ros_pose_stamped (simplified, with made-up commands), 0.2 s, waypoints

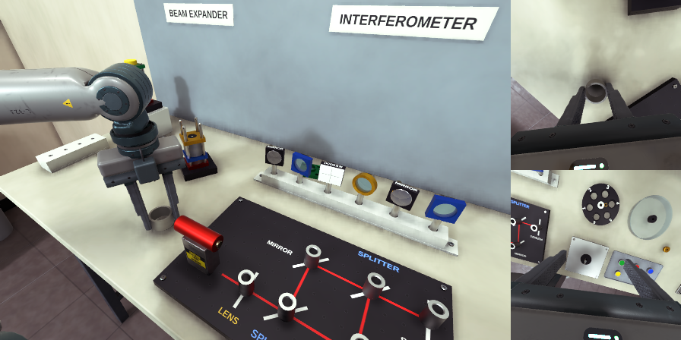R 365 -373 240, 0 0 -100, 0 -100 0, 128. L 392 355 26, 0 0 -100, 77 -63 0, 45. Base. Head 23 35. Camera 134 35 397, 76 32 -57, 39 -92 0
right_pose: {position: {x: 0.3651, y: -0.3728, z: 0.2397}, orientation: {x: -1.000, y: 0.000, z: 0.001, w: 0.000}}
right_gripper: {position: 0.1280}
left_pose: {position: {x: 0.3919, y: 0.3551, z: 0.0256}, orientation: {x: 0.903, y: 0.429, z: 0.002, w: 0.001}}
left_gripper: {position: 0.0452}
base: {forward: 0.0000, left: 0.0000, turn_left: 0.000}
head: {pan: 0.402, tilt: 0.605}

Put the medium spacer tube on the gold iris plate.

right_pose: {position: {x: 0.3650, y: -0.3730, z: 0.2397}, orientation: {x: -1.000, y: 0.000, z: 0.001, w: 0.001}}
left_pose: {position: {x: 0.3919, y: 0.3550, z: 0.0777}, orientation: {x: 0.903, y: 0.429, z: 0.001, w: 0.001}}
left_gripper: {position: 0.0388}
base: {forward: 0.0000, left: 0.0002, turn_left: 0.000}
